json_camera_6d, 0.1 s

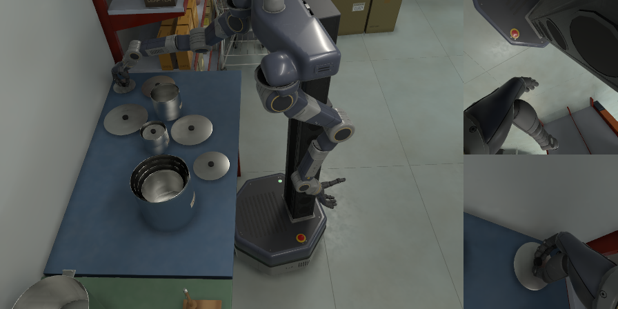R -526 -346 1902, 4 63 78, -94 -25 25, 18, tips 15 29 125, 24 61 126, 6 63 125, -10 40 66, -21 39 59. L 454 150 1665, 97 -9 23, 12 -67 -74, 96, tips 15 21 118, 21 -115 119, 4 -115 120, -13 -116 117, -28 -113 96. Base. Camera 2051, -7 -64 -77
{"right": {"position": [-0.526, -0.346, 1.902], "rotation": [-0.351, 0.735, -0.580, -0.936, -0.252, 0.247], "gripper": 0.018, "thumb": [0.015, 0.029, 0.125], "index": [0.024, 0.061, 0.126], "middle": [0.006, 0.063, 0.125], "ring": [-0.010, 0.040, 0.066], "little": [-0.021, 0.039, 0.059]}, "left": {"position": [0.454, 0.150, 1.665], "rotation": [-0.217, -0.742, 0.634, 0.118, -0.665, -0.737], "gripper": 0.096, "thumb": [0.015, 0.021, 0.118], "index": [0.021, -0.115, 0.119], "middle": [0.004, -0.115, 0.120], "ring": [-0.013, -0.116, 0.117], "little": [-0.028, -0.113, 0.096]}, "base": [0.000, 0.000, 0.000]}

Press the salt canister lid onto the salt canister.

{"right": {"position": [-0.526, -0.345, 1.903], "rotation": [-0.350, 0.735, -0.581, -0.936, -0.251, 0.246], "gripper": 0.002, "thumb": [0.015, 0.032, 0.124], "index": [0.023, 0.060, 0.125], "middle": [0.006, 0.060, 0.125], "ring": [-0.010, 0.040, 0.066], "little": [-0.022, 0.039, 0.059]}, "left": {"position": [0.454, 0.150, 1.665], "rotation": [-0.217, -0.743, 0.633, 0.118, -0.664, -0.739], "gripper": 0.096, "thumb": [0.015, 0.021, 0.118], "index": [0.021, -0.115, 0.119], "middle": [0.004, -0.116, 0.121], "ring": [-0.013, -0.115, 0.116], "little": [-0.028, -0.113, 0.096]}, "base": [0.000, 0.000, 0.000]}
